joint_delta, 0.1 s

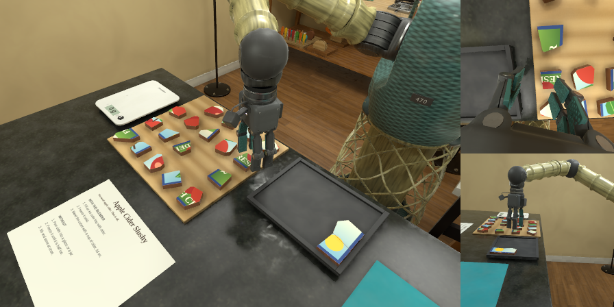R joints 126 44 57 97 -66 -80 -107, 773 -247 66, 1 1 -100, -48 -87 -2, 58. Torso joints 594. Camera 1183 5 505, -58 -45 -68, -62 78 0

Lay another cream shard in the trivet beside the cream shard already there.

R517549478503484484507500
